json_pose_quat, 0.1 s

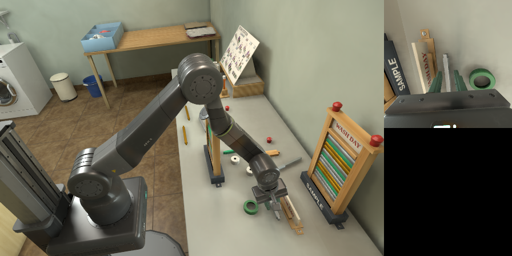R 650 -34 32, 25 1 -97, -97 -2 -25, 28. Base. Camera 357 -487 814, 4 78 -62, 99 -12 -9
{"arm": {"position": [0.650, -0.034, 0.032], "rotation": [0.093, -0.707, 0.695, -0.088], "gripper": 0.028}, "base": [0.000, 0.000, 0.000]}

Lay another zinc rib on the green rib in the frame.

{"arm": {"position": [0.653, -0.034, 0.021], "rotation": [0.094, -0.707, 0.695, -0.089]}}
